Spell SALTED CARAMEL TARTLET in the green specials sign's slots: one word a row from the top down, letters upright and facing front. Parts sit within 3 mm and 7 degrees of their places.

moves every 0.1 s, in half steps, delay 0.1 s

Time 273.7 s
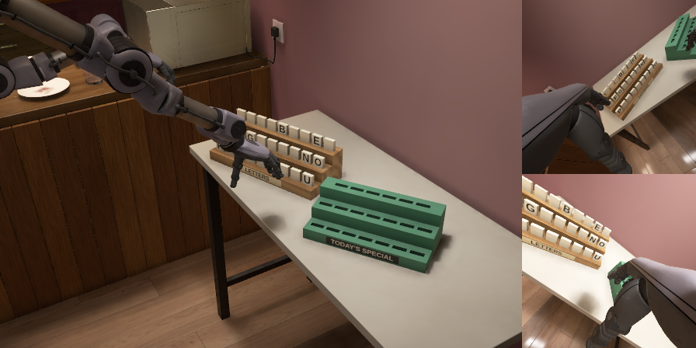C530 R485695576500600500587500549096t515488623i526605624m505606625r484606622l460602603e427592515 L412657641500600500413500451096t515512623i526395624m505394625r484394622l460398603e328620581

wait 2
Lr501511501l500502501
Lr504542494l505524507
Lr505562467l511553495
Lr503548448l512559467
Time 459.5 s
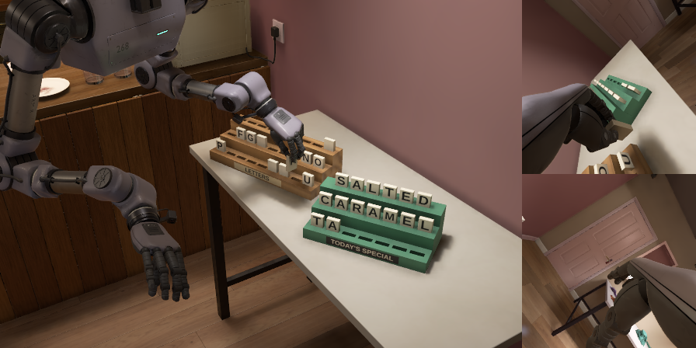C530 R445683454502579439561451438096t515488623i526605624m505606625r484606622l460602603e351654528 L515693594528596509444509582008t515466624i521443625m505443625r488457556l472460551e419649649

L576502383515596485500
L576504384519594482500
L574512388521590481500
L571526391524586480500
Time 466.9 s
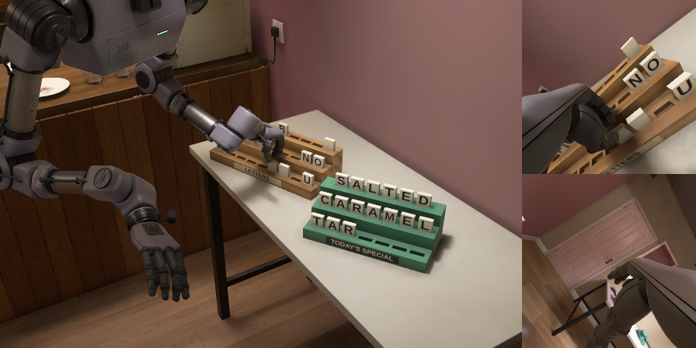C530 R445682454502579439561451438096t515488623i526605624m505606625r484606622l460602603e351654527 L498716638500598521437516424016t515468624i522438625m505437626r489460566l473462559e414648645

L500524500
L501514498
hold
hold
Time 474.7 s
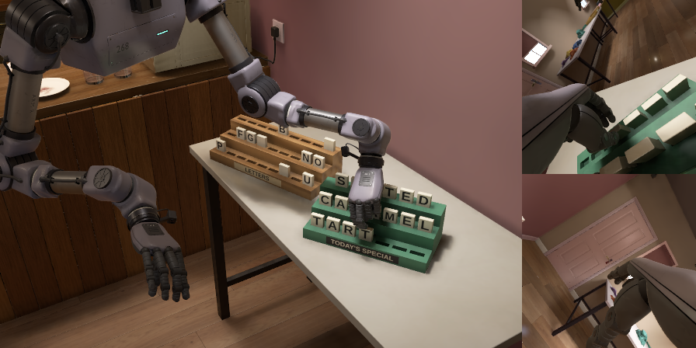C530 R446682454502579439561451438096t515488623i526605624m505606625r484606622l460602603e351654527 L554711551515599496541497591016t514468624i522438625m505438625r489460566l473462559e488651609

L459434570499448508500
L449444589501434509500
L442454601503424508500
L437474608503418508500
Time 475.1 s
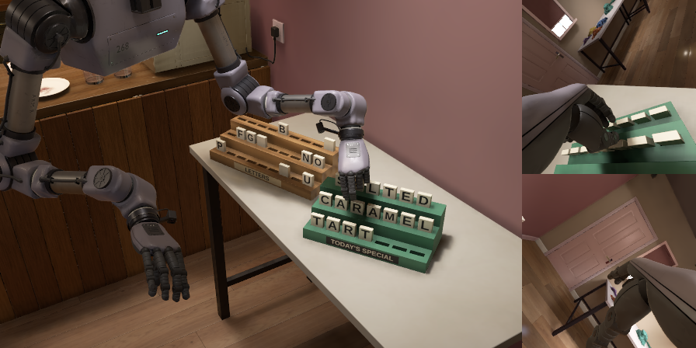C530 R446683454502579439561451438096t515488623i526605624m505606625r484606622l460602603e351654527 L544699568511599502500498600016t514468624i522438625m505438625r489460566l473462559e473657631

L434488613504412506500
L433498615506412502500
L434500613506412501500
L434502613509412499500
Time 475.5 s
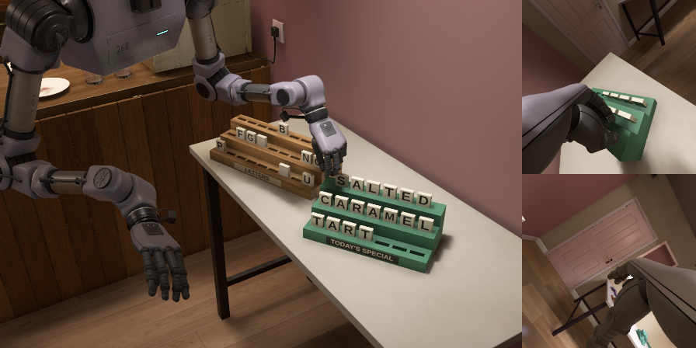C530 R445682454502579439561451438096t515488623i526605624m505606625r484606622l460602603e351654527 L530697591504599510442494581016t514468624i522438625m505438625r489460566l473462559e450654653

L435502616512412498500
L435502616513414495500
L434502618516412494500
L433502615517414492500
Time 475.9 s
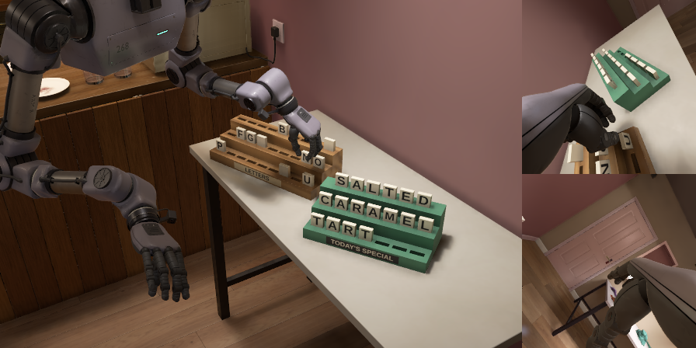C530 R445683454502579439561451438096t515488623i526605624m505606625r484606622l460602603e351654527 L517697615498598518406492532016t515468624i522438625m505438625r489460566l473462559e428647661

L434502613517414490500
L433502617520414489500
L434504618523414488500
L435508616524416484500
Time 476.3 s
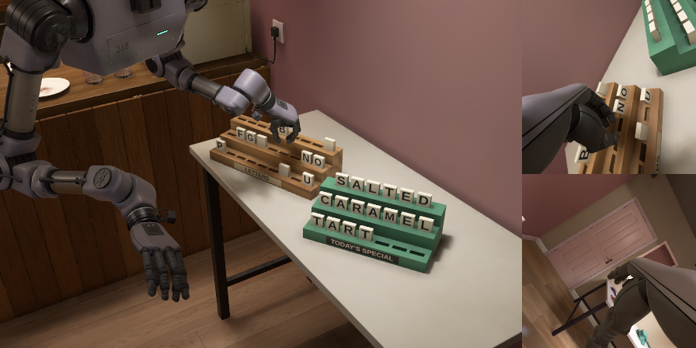C530 R445682454502579439561451438096t515488623i526605624m505606625r484606622l460602603e351654527 L503697639491596526404499472016t515468624i522438625m505438625r489460566l473462559e416640664

L438514609522420483500
L445524592522430485500
L460532572518446488500
L472534549515462491500
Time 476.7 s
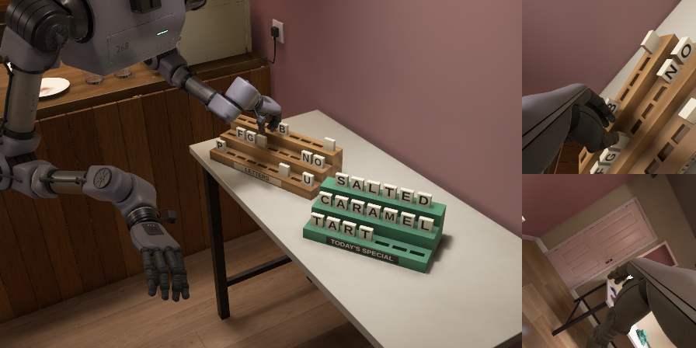C530 R446682454502579439561451438096t515488623i526605624m505606625r484606622l460602603e351654527 L492701658487593533429514431016t515468625i522438625m505438625r489460566l473462559e414637667

L481528533509476495500
L490518519505488498500
L495510511
L498506506
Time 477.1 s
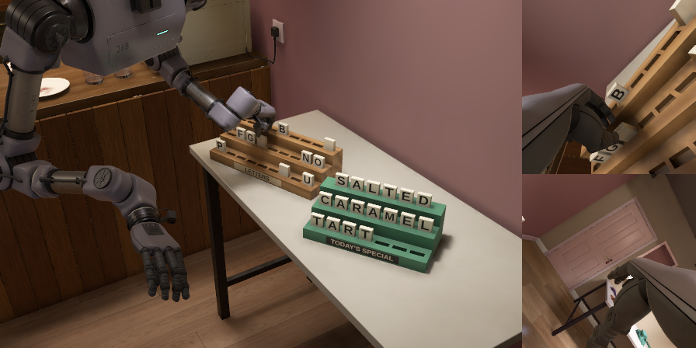C530 R446682454502579439561451438096t515488623i526605624m505606625r484606622l460602603e351654527 L490705663485592536437519425016t515468625i522438625m505438625r489460566l473462559e415637667

hold
hold
hold
L501510498
L501522498
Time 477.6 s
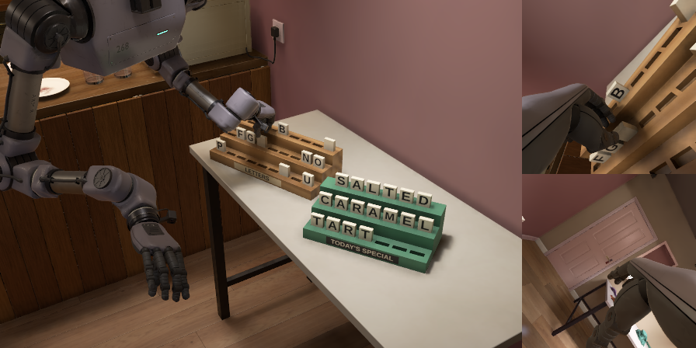C530 R445682454502579439561451438096t515488623i526605624m505606625r484606622l460602603e351654527 L490706663485592536437519425016t515468625i522438625m505438625r489460566l473462559e415638667

L499528497
L498524499
L500516500
hold
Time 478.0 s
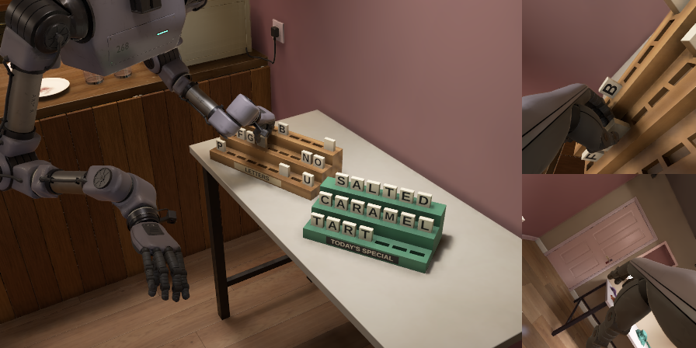C530 R445682454502579439561451438096t515488623i526605624m505606625r484606622l460602603e351654527 L489711663485592536437519425016t515468625i522438625m505438625r489460566l473462559e416639665

hold
L500500500
Lt500498500i500501500m500501500
Lt500494500i500504500m500505500
Li500504500
Lt500495500i500505500m500505500
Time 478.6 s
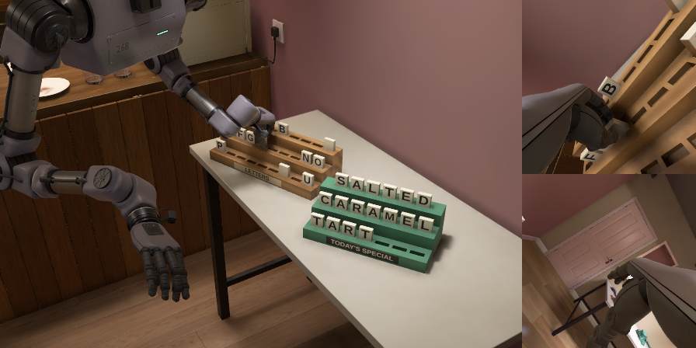C530 R446682454502579439561451438096t515488623i526605624m505606625r484606622l460602603e351654527 L490711663485592536437519425010t514465625i522441625m505441626r489460566l473462559e416639665

Lt501498499i500501500m500501499
Lt501493498i500502499m500503498
Lt502489496i500503498m500505497r500500497l500500498
Lt501488496i500505498
L500498500m500506498r500500497l500500497
